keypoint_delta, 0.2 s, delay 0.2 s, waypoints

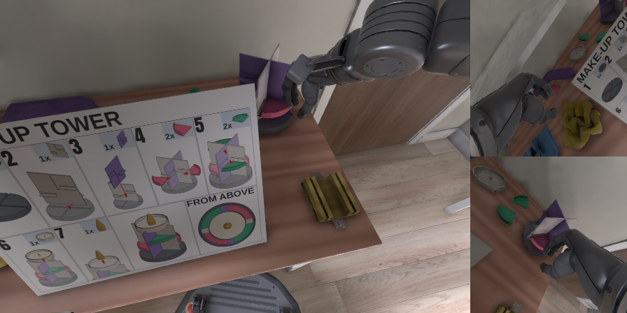R 125 330 337, 1 100 0, -36 0 93, 21, tips 15 29 125, 24 65 125, 6 65 126, -10 41 66, -21 40 59. L -473 177 143, -6 100 1, -16 0 -99, 28, tips 15 -25 124, 24 -68 126, 6 -68 125, -10 -40 66, -22 -39 60. Base. Head 7 48. Camera 474, -2 84 54, 100 2 0

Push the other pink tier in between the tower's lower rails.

R500500500501499496498499504t500500500i500501500m500500500r500500499l500500499 L468590538499501507498500498t500500500i499501500m500499500r500500500l500500500 B500500500
